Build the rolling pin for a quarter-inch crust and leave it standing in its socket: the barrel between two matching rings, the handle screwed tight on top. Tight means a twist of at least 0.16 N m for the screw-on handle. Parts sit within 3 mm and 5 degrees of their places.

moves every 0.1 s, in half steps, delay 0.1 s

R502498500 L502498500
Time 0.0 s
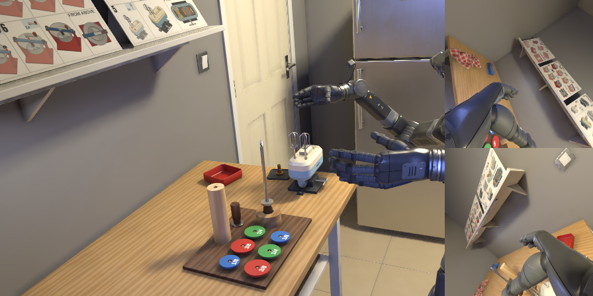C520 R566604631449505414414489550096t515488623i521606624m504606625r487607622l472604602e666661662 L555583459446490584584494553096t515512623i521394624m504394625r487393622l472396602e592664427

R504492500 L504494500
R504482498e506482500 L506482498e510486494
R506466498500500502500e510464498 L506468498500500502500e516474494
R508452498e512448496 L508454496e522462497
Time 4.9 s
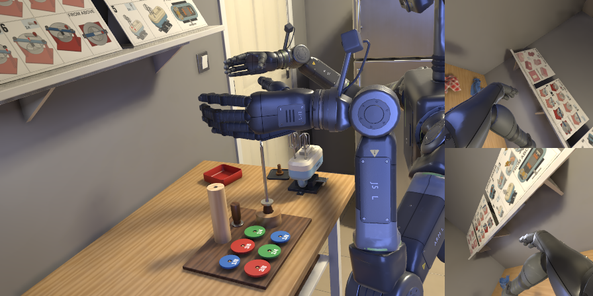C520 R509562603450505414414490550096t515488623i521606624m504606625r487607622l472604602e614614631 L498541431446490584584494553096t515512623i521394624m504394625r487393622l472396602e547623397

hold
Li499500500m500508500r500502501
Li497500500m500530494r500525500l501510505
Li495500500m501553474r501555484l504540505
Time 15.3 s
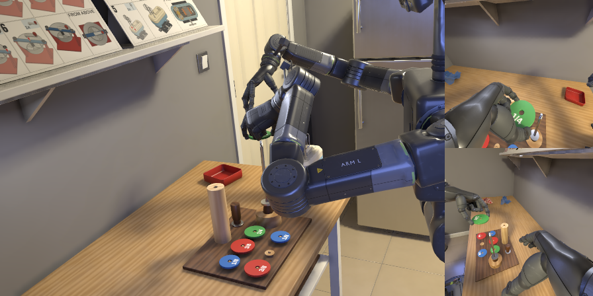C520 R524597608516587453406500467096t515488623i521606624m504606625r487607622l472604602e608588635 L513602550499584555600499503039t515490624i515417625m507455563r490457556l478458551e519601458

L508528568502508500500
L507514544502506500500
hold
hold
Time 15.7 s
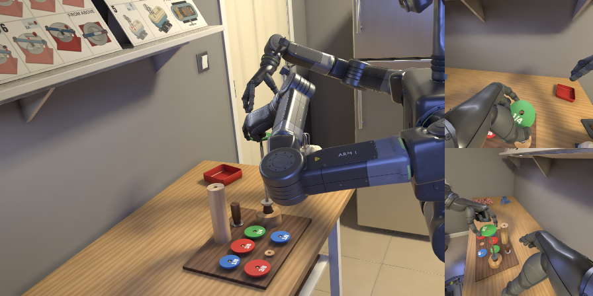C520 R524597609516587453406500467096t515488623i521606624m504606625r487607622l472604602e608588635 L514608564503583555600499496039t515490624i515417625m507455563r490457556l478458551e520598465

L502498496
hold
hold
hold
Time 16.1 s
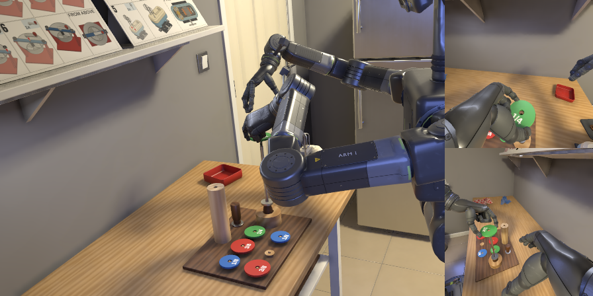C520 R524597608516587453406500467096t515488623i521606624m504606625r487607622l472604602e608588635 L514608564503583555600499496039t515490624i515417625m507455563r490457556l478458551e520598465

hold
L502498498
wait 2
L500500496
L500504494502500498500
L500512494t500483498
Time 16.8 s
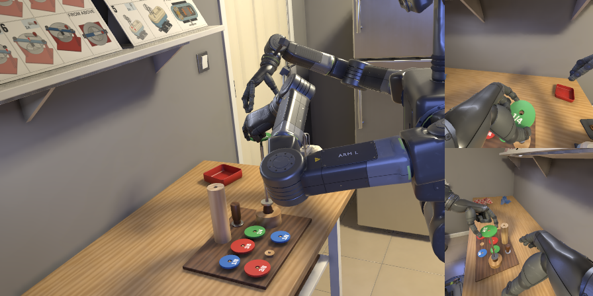C520 R524597608516587453406500467096t515488623i521606624m504606625r487607622l472604602e608588635 L515609565503583555600499496039t515490624i515417625m507455563r490457556l478458551e520598465

L500520496
L500530496
L500540496
L502552496
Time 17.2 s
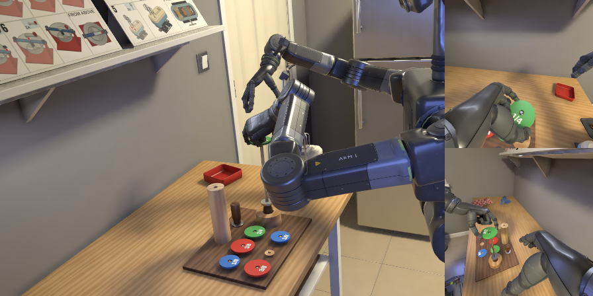C520 R524597608516587453406500467096t515488623i521606624m504606625r487607622l472604602e608588635 L514613564504583556600498496039t514490624i515417625m507455563r490457556l478458551e520601464

L502564498
L502578498e508540488
L502592498e512546486
L502600496e514550484
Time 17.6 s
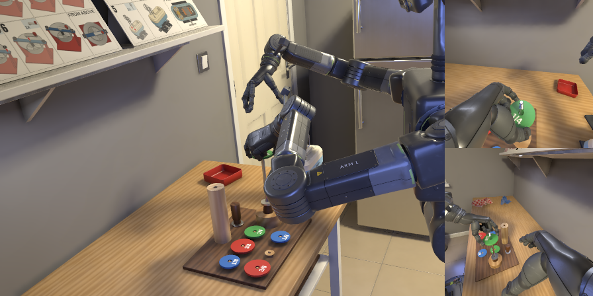C520 R524597608516587453406500467096t515488623i521606624m504606625r487607622l472604602e608588635 L514623564504583556600498496039t514490624i515417625m507455563r490457556l478458551e521608462

L502602496e518554486
L500602496e520552486
L502600498e520550490
L502590496e520544492
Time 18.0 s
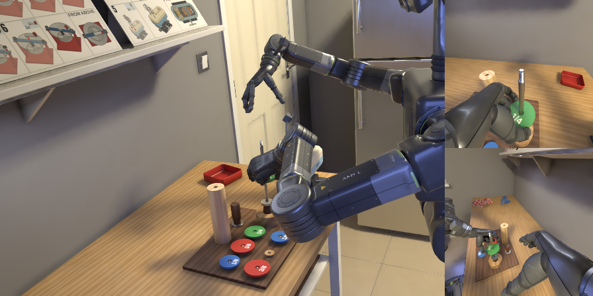C520 R524597608516587453406500467096t515488623i521606624m504606625r487607622l472604602e608588635 L514642564504583556600498496039t514490624i515417625m507455563r490457556l478458551e525618459

L502576496e518536494
L500550498
L502532498
L502514498
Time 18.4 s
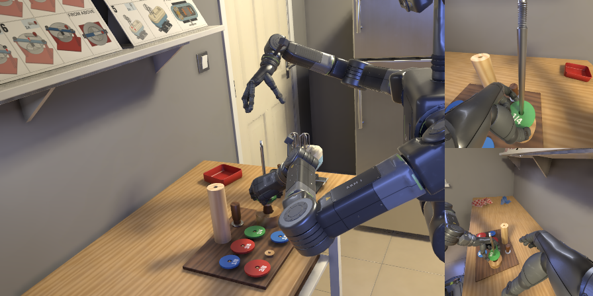C520 R524597608516587453406499467096t515488623i521606624m504606625r487607622l472604602e608588635 L514660564504583556600498496039t514490624i515417625m507455563r490457556l478458551e528625457

hold
hold
L502502496
L502506496
hold
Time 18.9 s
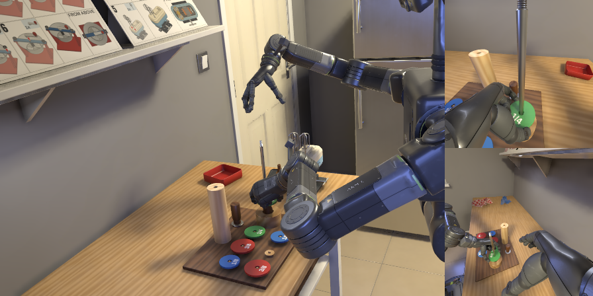C520 R524597608516587453406500467096t515488623i521606624m504606625r487607622l472604602e608588635 L514662564504583556600499496039t514490624i515417625m507455563r490457556l478458551e529626457

hold
L500504498
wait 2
Lt501491500i501508500
Lt500499500i500499500
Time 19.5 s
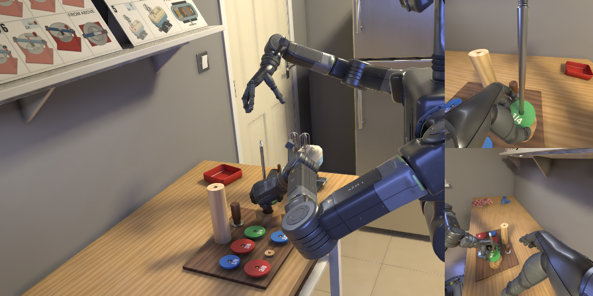C520 R524597608516587453406500467096t515488623i521606624m504606625r487607622l472604602e608588635 L514662564503582556600499496039t514490624i515417625m507455563r490457556l478458551e529626457

Lt500501500
Lt499501500i499498500
Lt500502500i500498500
Lt500503500i500497500
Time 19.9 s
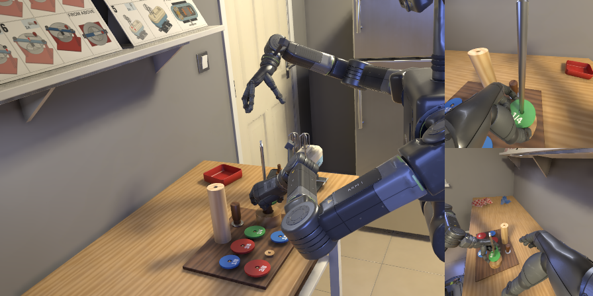C520 R524597608516587453406500467096t515488623i521606624m504606625r487607622l472604602e608588635 L514663564504583556600498496042t515492624i515415625m507455563r490457556l478458551e529627457

Lt500504500i500496500m500501504r500501504l501502502
Lt500503500m500501506l501503503
Lm500500507r500502507l500502505
Lm500500506
Lm500500505r500499503l500500503
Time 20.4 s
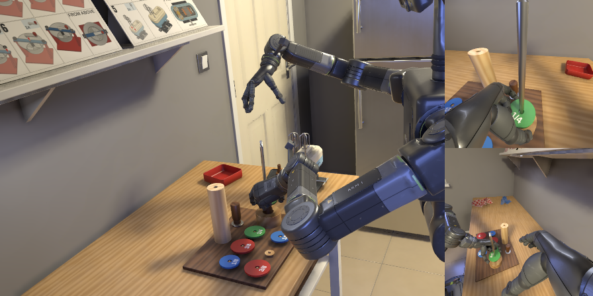C520 R524597608516587453406500467096t515488623i521606624m504606625r487607622l472604602e608588635 L514663564504583556600498496047t515496624i515411625m507456568r490459560l479461554e529627457

Lm499501504r500500502
Lr500500502l501500502
hold
L502488488502498500500l500500502
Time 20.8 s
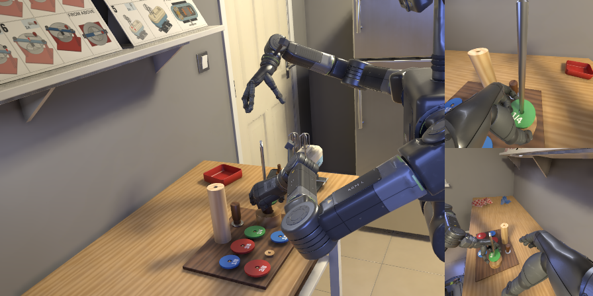C520 R524597608516587453406500467096t515488623i521606624m504606625r487607622l472604602e608588635 L514663564504583556600498496047t515496624i515411625m506457574r490459565l479461558e529627457

L501470472504494500500r500501501
L499452452506490502500l500500501
L494442432510486502500e489486446
L482444416512482502500e492486428
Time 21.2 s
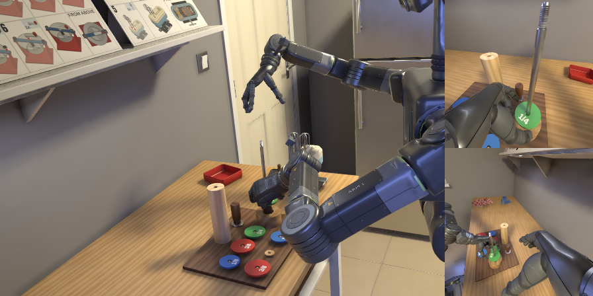C520 R524597608516587453406500467096t515488623i521606624m504606625r487607622l472604602e608588635 L514657558501581558600499500047t515496624i515411625m506457574r490460566l478461559e528626453

L464450403516478502500e498490412
L442460405516476502500e506492412
L420466420516478504500e506488424
L403470440514480504500e503484446
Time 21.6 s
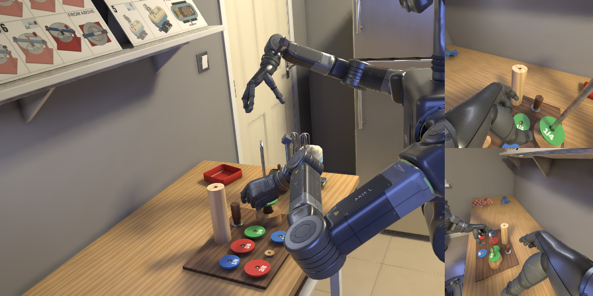C520 R524597608516587453406499467096t515488623i521606624m504606625r487607622l472604602e608588635 L505648541490575565599500515047t515496624i515411625m506457574r490460566l478461559e528624437

L395472457512482502500e499482466
L405476470510484502500e496484482
L425480478508488502500
L454488487506492502500
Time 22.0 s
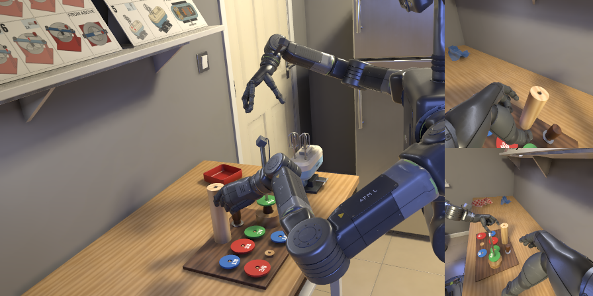C520 R524597608516587453406500467096t515488623i521606624m504606625r487607622l472604602e608588635 L486643534481570569597500526047t515496624i515411625m506457574r490460566l478461559e528621429

L478490491
hold
hold
hold
hold
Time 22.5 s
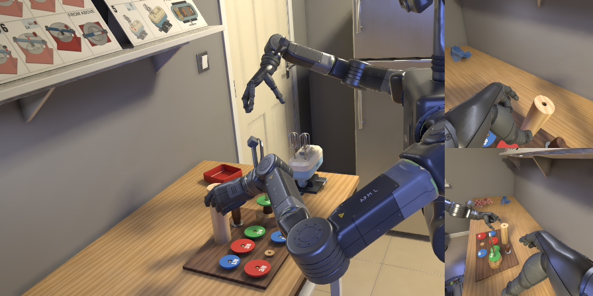C520 R524597608516587453406500467096t515488623i521606624m504606625r487607622l472604602e608588635 L481642533479568570596500528047t515496624i515411625m506457574r490460566l478461559e528620429

Lt500502500i501497500m500500504
Lt500507501i504492501m500498521
Lt500512500i506487500m499478542
Lt500513498i506487499m500445545
L502498498t500509498i505492499m500446530
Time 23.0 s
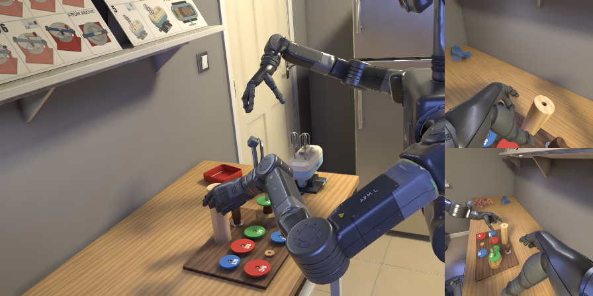C520 R524597608516587453406500467096t515488623i521606624m504606625r487607622l472604602e608588635 L481642533479568570596500528059t515503625i518402626m505455596r490460566l478461559e528620429

Lm502463511
Lm501481500
hold
hold
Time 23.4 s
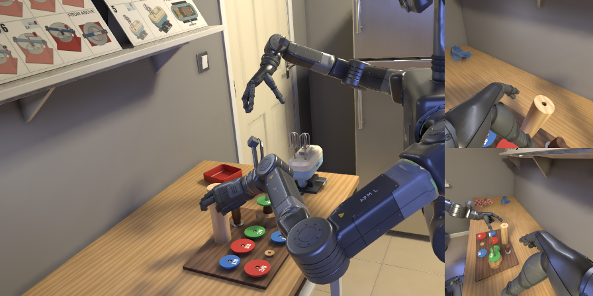C520 R524597608516587453406500467096t515488623i521606624m504606625r487607622l472604602e608588635 L481642533479568570596500528096t515512623i523395624m506397626r490460566l478461559e528620429

hold
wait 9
L500500500t500497501i500501500m500501500
L494504516t500490501i500509501m500506500
L487512536t500489501i500515501m500512500
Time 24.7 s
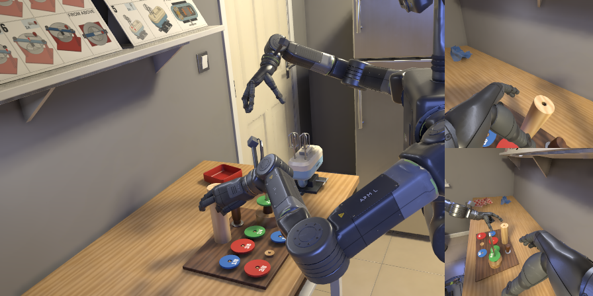C520 R524597608516587453406500467096t515488623i521606624m504606625r487607622l472604602e608588635 L481642533479568570596500528096t515511623i523396624m506394625r490460566l478461559e528620429

L485516554t501488500m500512500
L483518558t501496500i500505500m500511500e493504560
L487514548500500500500t500495500i500502500m500505500
L491508534t500495500i500502500m500501500
